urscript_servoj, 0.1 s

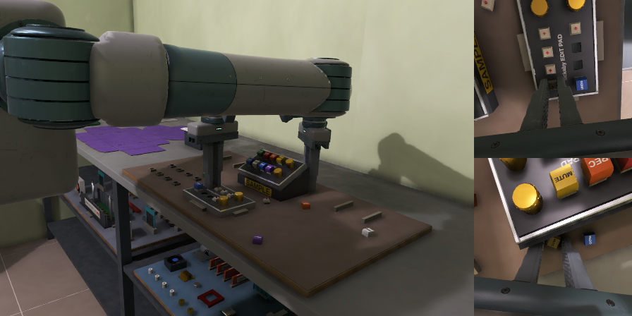R joints 87 10 -96 57 -89 83 -102, 753 -61 30, 0 0 -100, 51 86 0, 29. L joints 85 26 -93 115 84 -88 0, 507 60 45, 0 0 -100, -100 0 0, 15. Torso joints 660. Base. Camera -46 -742 397, 59 75 -28, 79 -61 3
servoj([1.5207, 0.1800, -1.6695, 1.0033, -1.5610, 1.4493, -1.7817]) # right
rq_move(198) # right
servoj([1.4921, 0.4476, -1.6147, 2.0148, 1.4683, -1.5318, 0.0006]) # left
rq_move(226) # left
set_torso([0.660])
set_base([0.000, 0.000, 0.0000])

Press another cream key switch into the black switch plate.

servoj([1.5205, 0.1805, -1.6698, 1.0052, -1.5606, 1.4500, -1.7804]) # right
rq_move(206) # right
servoj([1.4906, 0.4481, -1.6153, 2.0139, 1.4676, -1.5307, -0.0008]) # left
rq_move(196) # left
